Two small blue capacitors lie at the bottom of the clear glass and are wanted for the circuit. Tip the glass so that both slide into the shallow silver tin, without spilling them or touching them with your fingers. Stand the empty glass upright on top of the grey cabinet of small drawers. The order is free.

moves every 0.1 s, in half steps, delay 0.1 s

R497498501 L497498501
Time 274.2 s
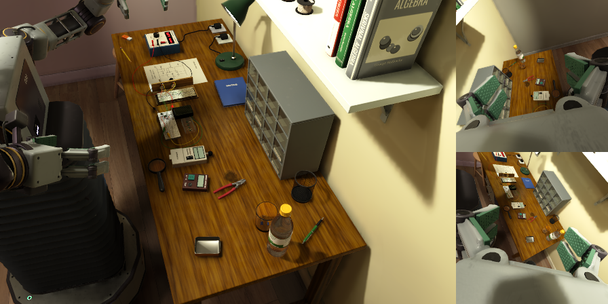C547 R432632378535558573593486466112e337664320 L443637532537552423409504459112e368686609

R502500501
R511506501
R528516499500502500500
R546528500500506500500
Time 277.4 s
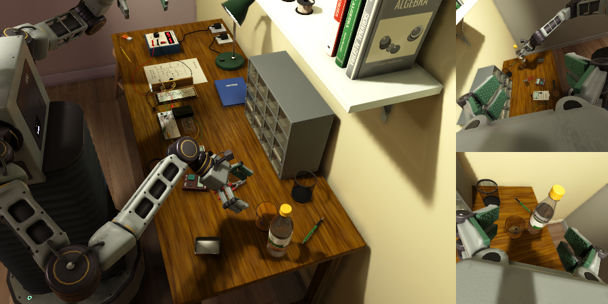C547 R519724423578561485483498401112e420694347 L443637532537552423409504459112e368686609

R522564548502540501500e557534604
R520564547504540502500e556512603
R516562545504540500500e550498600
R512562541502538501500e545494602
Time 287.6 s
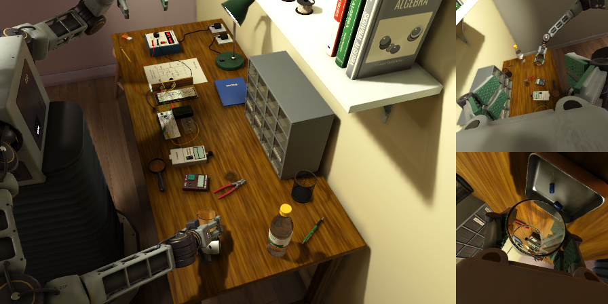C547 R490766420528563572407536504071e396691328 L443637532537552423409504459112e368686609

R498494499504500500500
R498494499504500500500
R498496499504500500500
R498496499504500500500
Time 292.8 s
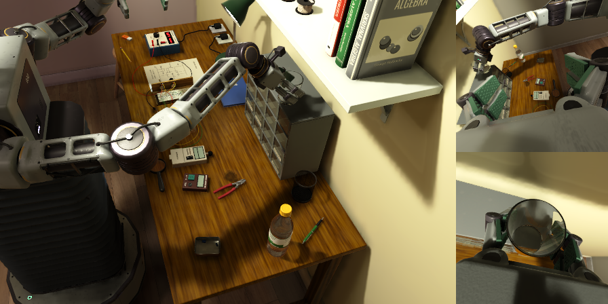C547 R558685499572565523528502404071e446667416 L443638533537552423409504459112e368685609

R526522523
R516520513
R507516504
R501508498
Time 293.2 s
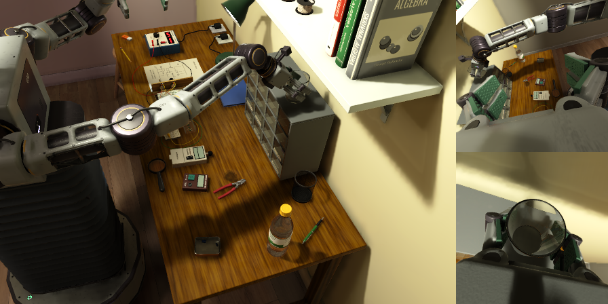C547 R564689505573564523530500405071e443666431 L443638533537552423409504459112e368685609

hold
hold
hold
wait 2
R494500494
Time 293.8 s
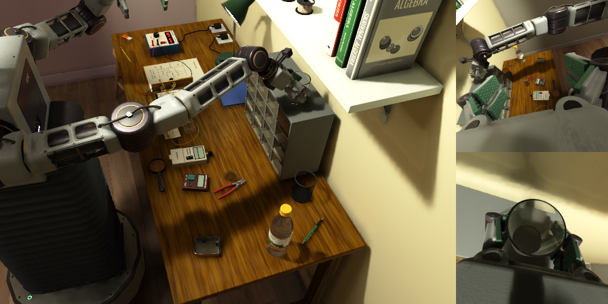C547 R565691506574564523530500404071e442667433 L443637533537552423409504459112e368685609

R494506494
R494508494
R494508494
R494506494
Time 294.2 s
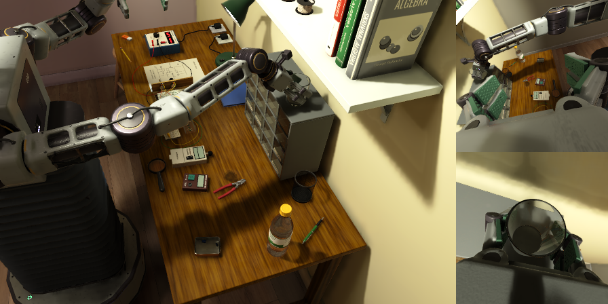C547 R566693506574564523530500404071e442668432 L443638533537552423409504459112e368685609

R494508494
R494506494
R494496494
hold
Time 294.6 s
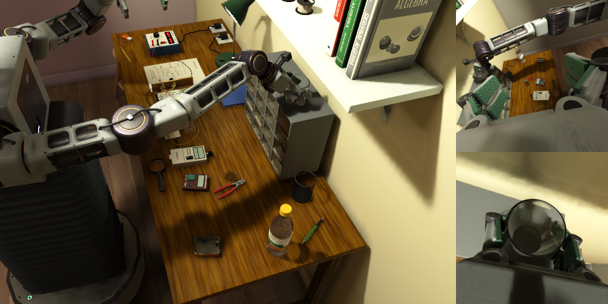C547 R565694506574564523530500404071e443669432 L443637532537552423409504459112e368685609

hold
hold
hold
hold
R494496494500500500540
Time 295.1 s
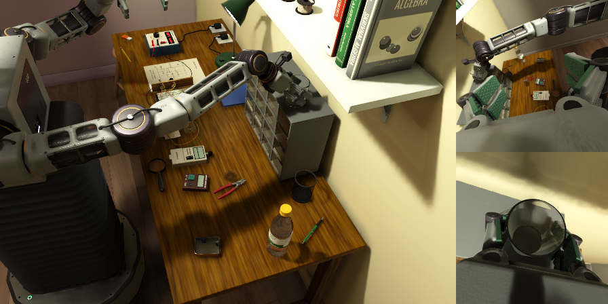C547 R565694506573564523530500404071e443668432 L443637532537552423409504459112e368685609

hold
hold
hold
hold
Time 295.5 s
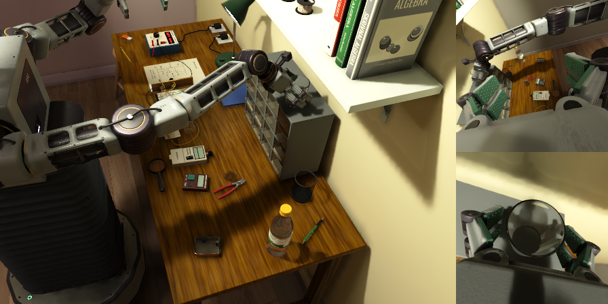C547 R565694506573564523530500404103e443668432 L443637533537552423409504459112e368685609

hold
R493498496
R485496494
R476494489
R465490485
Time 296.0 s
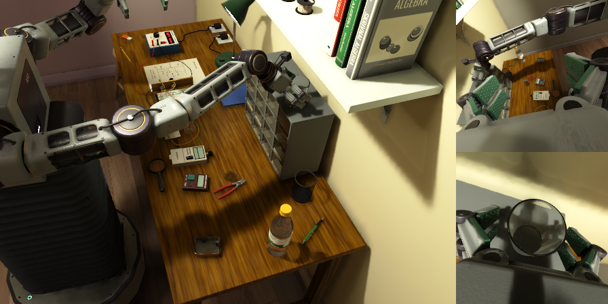C547 R565694506573564523530500404112e443669430 L443637533537552423409504459112e368685609

R455490482
R449488481
R441484479
R432480479
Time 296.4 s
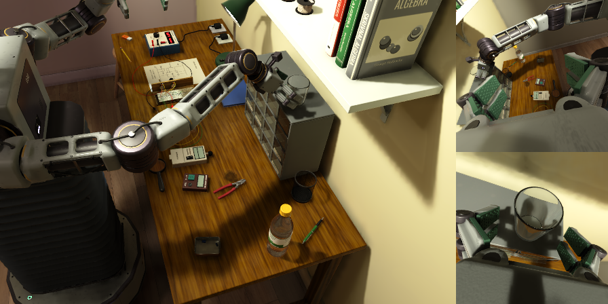C547 R556693503574564522529500404112e446670416 L443637532537552423409504459112e368686609

R430478478
R433478477
R441478479
R458484486
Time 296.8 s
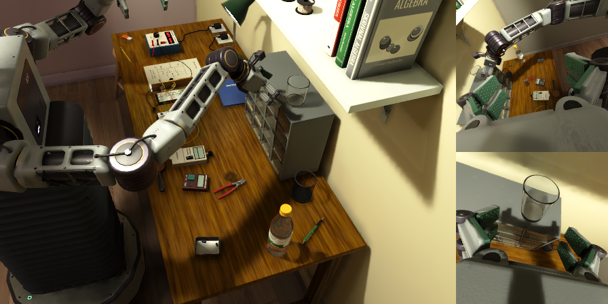C547 R542689499574563522529500404112e447670402 L443637533537552423409504459112e367686609

R475488491
R488494496
hold
hold
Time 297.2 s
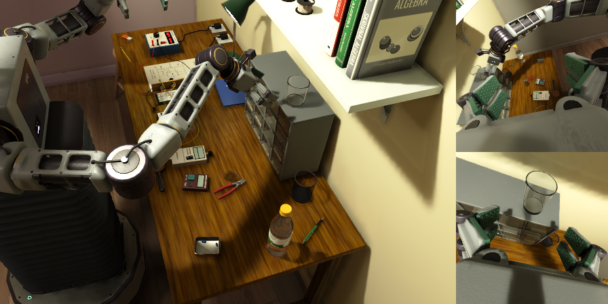C547 R536687497574564522529500404112e446669397 L443637532537552423409504459112e368686609

hold
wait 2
R498496495
hold
hold
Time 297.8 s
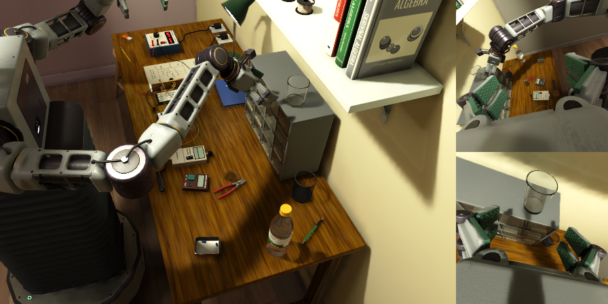C547 R536687497573564522529500404112e446669397 L443637532537552423409504459112e368686609

hold
hold
hold
hold
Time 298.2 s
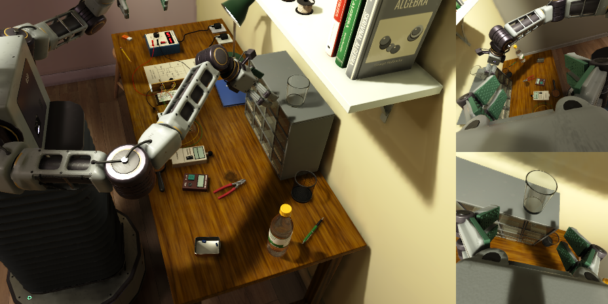C547 R536687497573564522529500404112e446669397 L443637532537552423409504459112e367686609

hold
hold
hold
hold
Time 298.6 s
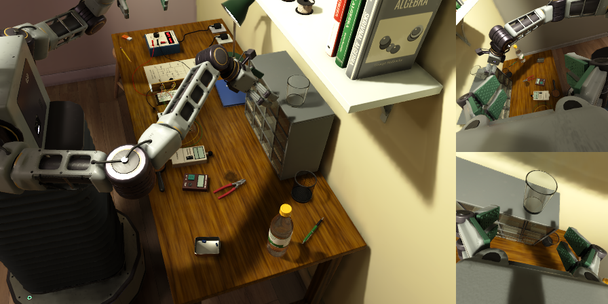C547 R536687497573564522529500404112e446669397 L443637533537552423409504459112e367686609

done
